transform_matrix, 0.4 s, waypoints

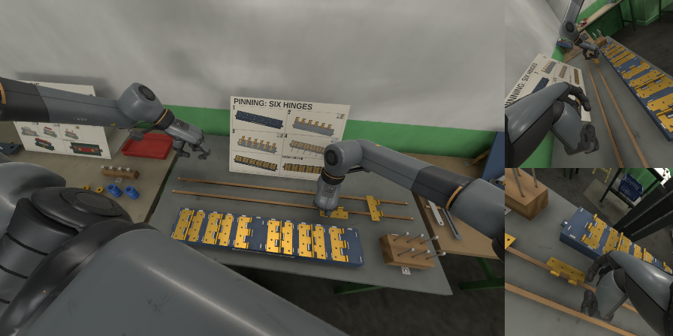R 505 -60 57, 39 6 -92, -91 -16 -39, 6, tips 17 31 108, 25 62 109, 6 44 75, -13 40 67. L 400 380 180, -7 -1 -100, -47 88 2, 15, tips 17 -24 108, 26 -68 109, 6 -44 75, -13 -40 67. Base. Head 26 54. Camera 116 32 675, 53 26 -81, 44 -90 0
right matrix: 0.169 -0.906 0.388 0.505 -0.985 -0.161 0.055 -0.060 0.012 -0.392 -0.920 0.057; gripper: 0.006; thumb: 0.017 0.031 0.108; index: 0.025 0.062 0.109; middle: 0.006 0.044 0.075; ring: -0.013 0.040 0.067
left matrix: -0.882 -0.467 -0.067 0.400 -0.467 0.884 -0.014 0.380 0.066 0.019 -0.998 0.180; gripper: 0.015; thumb: 0.017 -0.024 0.108; index: 0.026 -0.068 0.109; middle: 0.006 -0.044 0.075; ring: -0.013 -0.040 0.067
base: 0.000 0.000 0.000
head: 0.450 0.940

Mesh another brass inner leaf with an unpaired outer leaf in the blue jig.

right matrix: 0.171 -0.909 0.380 0.511 -0.985 -0.163 0.052 -0.082 0.015 -0.384 -0.923 0.015; thumb: 0.017 0.031 0.107; ring: -0.013 0.040 0.066
left gripper: 0.016; thumb: 0.017 -0.024 0.109; middle: 0.006 -0.044 0.074
